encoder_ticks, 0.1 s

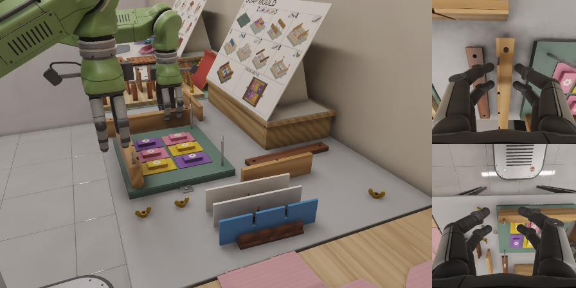R joints -14 -50 54 111 116 153 39, 288 -144 136, 0 1 -100, 0 100 1, 48, tips 19 -32 146, 18 32 146, -18 32 147, -18 -32 146. L joints -6 -19 65 48 142 114 -122, 476 157 44, 0 0 -100, -1 -100 0, 34, tips 18 25 146, 18 -25 146, -18 -25 146, -18 26 147. Torso joints 779. Base. Camera 256 -749 407, 33 83 -45, 93 -38 -1
1889,1484,2662,3306,3366,3792,2495,48,19,-32,146,18,32,146,-18,32,147,-18,-32,146,1980,1831,2784,2590,3666,3346,659,34,18,25,146,18,-25,146,-18,-25,146,-18,26,147,779,0,0,2048

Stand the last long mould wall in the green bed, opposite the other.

1889,1484,2662,3306,3366,3792,2495,48,19,-31,146,18,32,146,-18,32,147,-18,-31,146,1980,1830,2784,2591,3666,3346,659,29,18,21,146,18,-21,146,-18,-20,146,-18,21,147,779,0,0,2048
